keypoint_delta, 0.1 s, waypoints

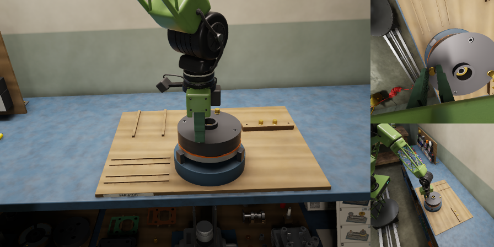R 17 409 613, 0 100 0, 6 0 100, 19. Base. Camera 538, -2 51 86, 100 4 0

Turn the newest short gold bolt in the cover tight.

R500500499502499501497499501 B500500500
